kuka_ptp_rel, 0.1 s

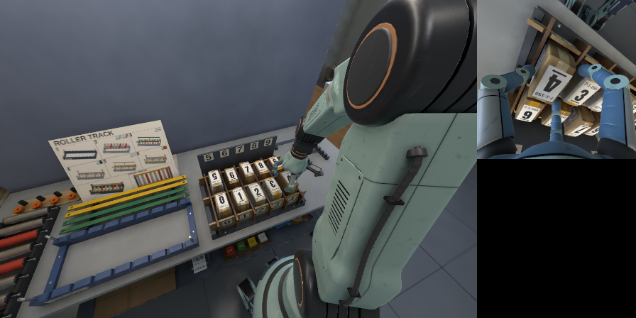R joints 38 7 129 14 42 -129, 272 -197 981, 1 9 -100, 17 98 9, 76, tips 0 -46 147, 40 23 147, -40 23 147. Torso joints 279. Base. Head -30 47. Camera 41 170 1528, 58 -34 -74, -51 -86 0

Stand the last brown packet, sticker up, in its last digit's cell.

PTP_REL {A1 0.15, A2 -1.40, A3 -0.50, A4 -0.46, A5 1.83, A6 0.49}
GRIP(75.6)
